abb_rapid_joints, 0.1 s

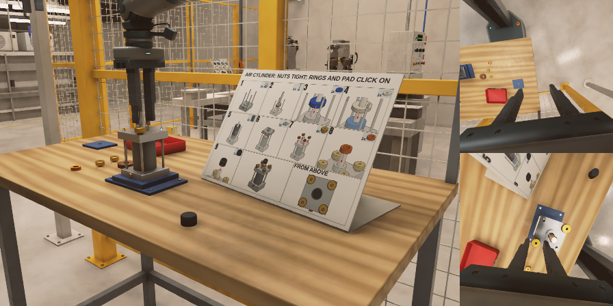R joints 85 44 -96 119 -98 84 157, 516 -196 995, 0 0 -100, -99 -15 0, 36. L joints 117 57 -94 98 -72 107 -136, 561 383 1296, -1 -1 -100, -1 100 -1, 70. Torso joints 815. Base. Camera -100 -953 1140, 76 60 -24, 62 -78 -1
T_ROB_R: MoveAbsJ [85.2,43.7,-96.3,119.3,-97.8,83.5,157.5], vmax, fine, tool0;
T_ROB_R: g_MoveTo 36.0;
T_ROB_L: MoveAbsJ [117.5,56.9,-93.5,98.1,-71.7,106.9,-136.0], vmax, fine, tool0;
T_ROB_L: g_MoveTo 70.2;
Set_torso [814.8];
Set_base [0.0,0.0,0.0];

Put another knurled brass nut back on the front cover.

T_ROB_R: MoveAbsJ [88.0,40.1,-96.3,119.6,-95.2,84.4,139.7], vmax, fine, tool0;
T_ROB_R: g_MoveTo 35.8;
T_ROB_L: MoveAbsJ [117.5,56.9,-93.5,98.0,-71.7,106.9,-136.1], vmax, fine, tool0;
Set_base [0.2,0.1,0.0];
